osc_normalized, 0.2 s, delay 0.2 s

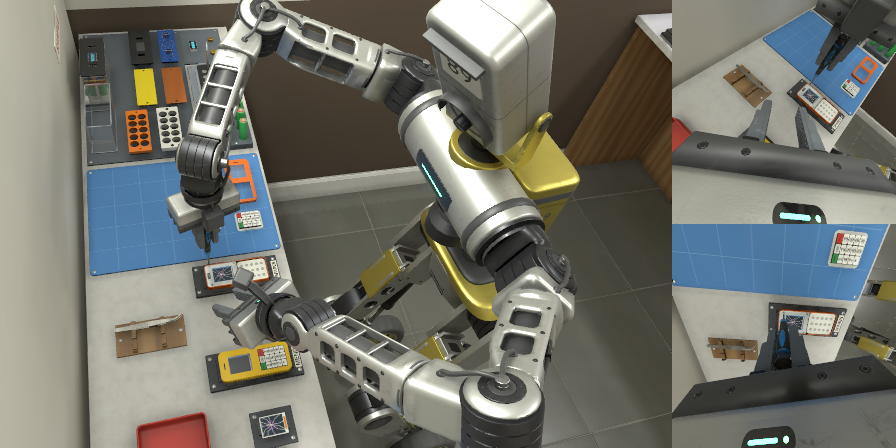R 465 -113 112, -1 0 -100, -98 -22 1, 16. L 461 43 139, 37 -67 -64, -88 -48 0, 34. Base. Camera 572 534 1006, -30 -54 -78, -93 34 12

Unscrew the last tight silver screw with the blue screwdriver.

[0.002, -0.003, 0.002, 0.002, 0.003, -0.692, 1.00, 0.000, 0.000, 0.000, 0.000, 0.000, 0.000, 0.38, 0.000, 0.000, 0.000]
